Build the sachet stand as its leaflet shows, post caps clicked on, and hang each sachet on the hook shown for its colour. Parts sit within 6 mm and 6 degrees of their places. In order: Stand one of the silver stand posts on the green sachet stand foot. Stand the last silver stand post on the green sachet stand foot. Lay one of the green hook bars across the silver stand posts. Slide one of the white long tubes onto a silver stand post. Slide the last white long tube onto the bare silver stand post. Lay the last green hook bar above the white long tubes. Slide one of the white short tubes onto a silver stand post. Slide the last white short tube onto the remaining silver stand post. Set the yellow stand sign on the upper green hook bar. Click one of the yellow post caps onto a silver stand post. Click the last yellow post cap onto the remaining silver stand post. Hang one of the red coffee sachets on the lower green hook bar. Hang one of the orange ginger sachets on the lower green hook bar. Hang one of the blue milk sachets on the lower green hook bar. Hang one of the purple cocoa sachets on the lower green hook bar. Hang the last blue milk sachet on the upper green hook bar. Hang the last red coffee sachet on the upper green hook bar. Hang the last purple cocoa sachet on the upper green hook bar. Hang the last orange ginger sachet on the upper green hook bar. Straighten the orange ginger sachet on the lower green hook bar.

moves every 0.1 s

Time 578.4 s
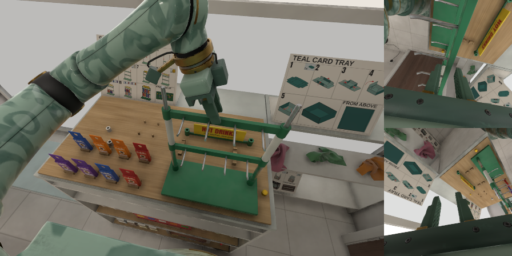C550 R625530307476591533430507429030e639524233 L518569318537592492520501598030e436557318 E512550

L482472516499494497512
L476481526499489495500
L470489534500483494500
L464502537500479494500
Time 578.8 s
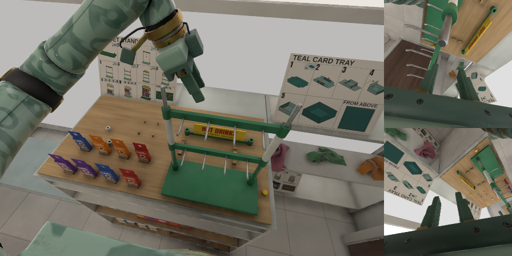C550 R625529307476591533430507429030e638524233 L508562329545589499502501600038e427553317 E512550

L461511538500477495500
L460520537501475496500
L461524535501474496500
L461528532501474497500e472525477
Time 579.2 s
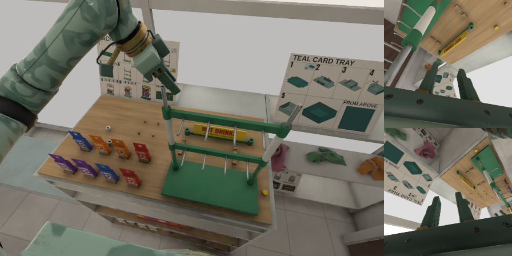C550 R625529307476591533430507429030e639524233 L491570345548586515466502594038e412561310 E512550

L460531530502475498500e476524476
L460534527502474499500e477522475
L460535525501474500500e479519475
L460537523501474500500
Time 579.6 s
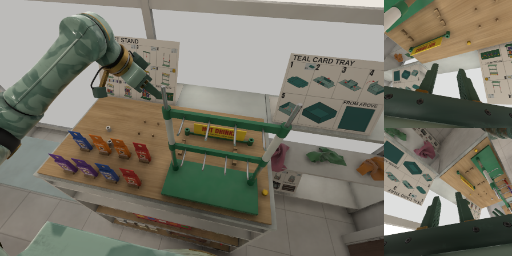C550 R625529307476591533430507429030e639524233 L474584356540586533435502576038e402570300 E512550

L459538522501474500500
L458539520501474500500
L458539518500473501500
L458539515500473501500
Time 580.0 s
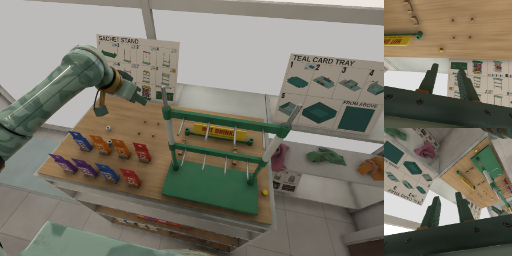C550 R626529307476591533430507429030e639524233 L457601364525586545411501546038e396576291 E512550

L458539513500473501500
L457539511499472501500e496512485
L456539509498471501500e499513487
L455539506498471500500e500512489
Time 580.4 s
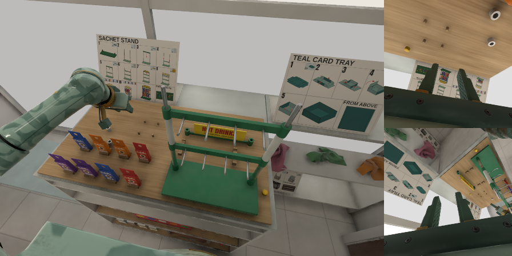C550 R625529307476591533430507429030e639524233 L439617369505587549400501507038e394580284 E512550

L454539503498471500500
L453538500497470500500
L455535498497470500500
L461528495497474500500
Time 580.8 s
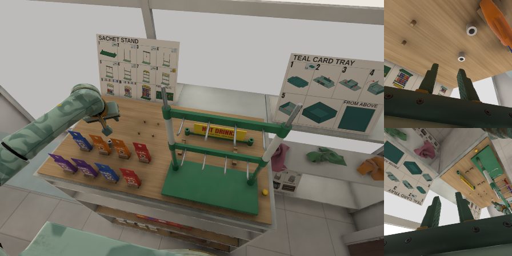C550 R625529307476591534430507429030e639523233 L419632369485589543406501466038e394583281 E512550

L471520494497480500500
L484511496498489500500
hold
hold
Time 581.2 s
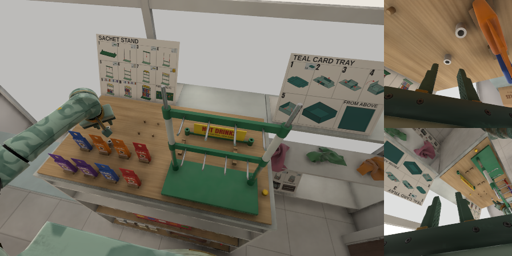C550 R625529307476591533430507429030e639523233 L414636368480590539411500454038e394584280 E512550

hold
hold
hold
L500500500
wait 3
L498512505
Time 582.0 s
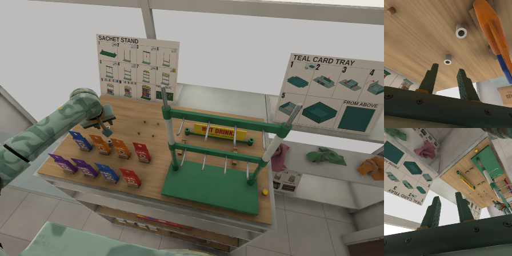C550 R625529307476591533430507429030e639523233 L414636368480590539411500454038e394584280 E512550

L495523510501500500500
L494527512
L495523510
L496517507
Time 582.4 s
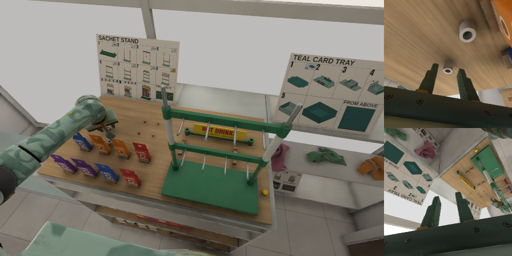C550 R625529307476591533430507429030e639523233 L411647372480590539411500454038e399587282 E512550

L497511505501500500462
L499506503
L500502501
hold
L500498499
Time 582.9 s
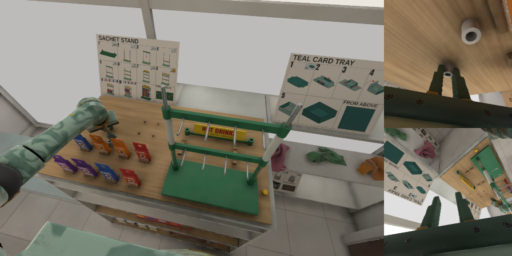C550 R625529307476591533430507429030e639523233 L411649374480589540411501454017e400588283 E512550

L500489499
L501476499
L506466498500502500500
L513460494499505500500
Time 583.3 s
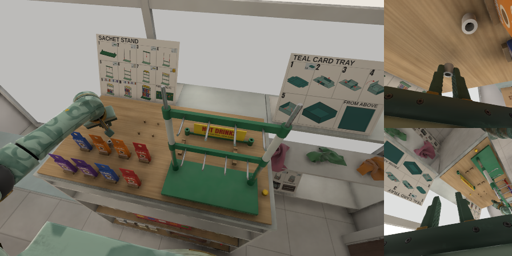C550 R625529307476591533430507429030e639523233 L412640373480589541411501455017e397585283 E512550

L523457489499509500500e492492498
L531456486499513500500e492492498
L536457483499517500500
L538457481499519500500
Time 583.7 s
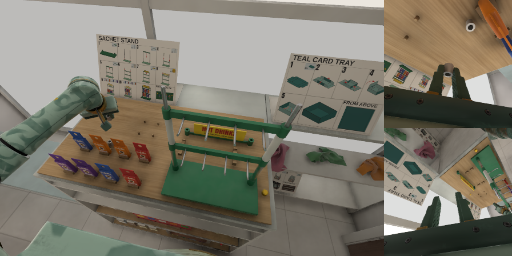C550 R625529307476591533430507429030e639524233 L424623368487589543404500471017e393582282 E512550

L539458479499522500500
L538458478499524500500
L537458476499525499500
L537457476499526499500
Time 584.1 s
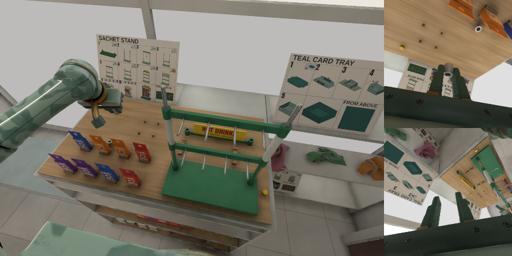C550 R625529307476591533430507429030e639524233 L439605359501589545400500503017e390575284 E512550

L537457475499528500500e499486511
L536457474499529500500e501486513
L534456473499529500500e503484515
L533455473499529500500
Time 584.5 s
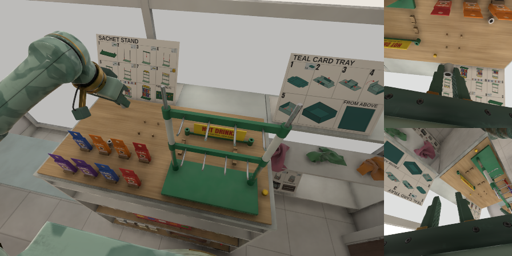C550 R625529307476591533430507429030e639523233 L454587348518590540409500542017e390569289 E512550

L532455472499530500500
L532455472499529499500
L531454471500528499500
L531454471500526499500
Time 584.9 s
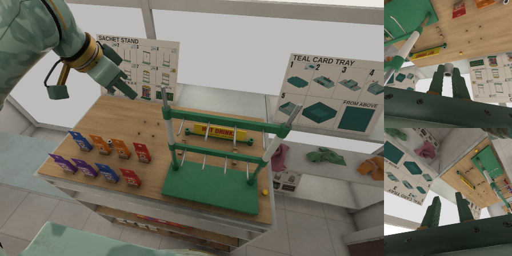C550 R625529307476591533430507429030e639524233 L467569337533590530433500574017e393560297 E512550

L531455472500523499500
L530457474499518499500
L527463478499512499500
L522472484500506499500
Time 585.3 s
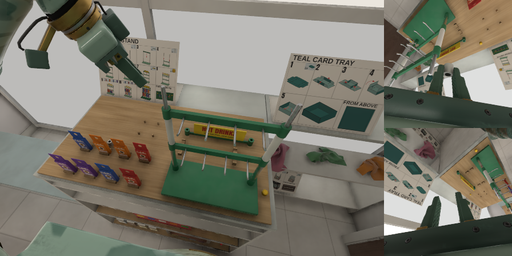C550 R625529307476591533430507429030e639524233 L479552326540589521455500589017e400548306 E512550

L513485491500503499500
hold
L500499499
hold
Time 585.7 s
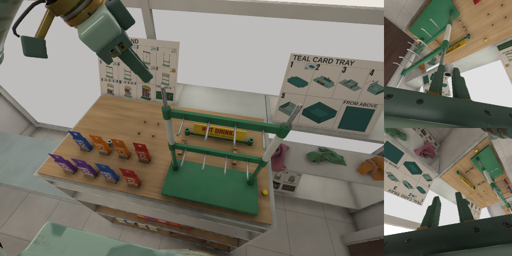C550 R625529307476591533430507429030e639524233 L482548324541589519457500590017e403545309 E512550

L502499500
L511501500
L519503499
L519507499
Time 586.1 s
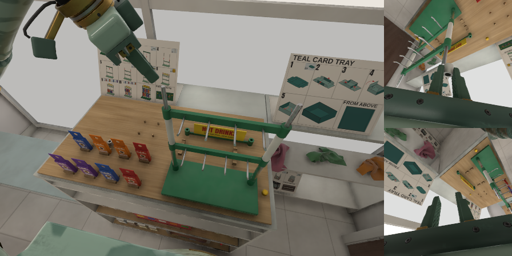C550 R625529307476591533430507429030e639524233 L486549324541589519457500590017e407544311 E512550

L514510500e513510506
L506512499e507512502
L501510499e501510499
Le500505499
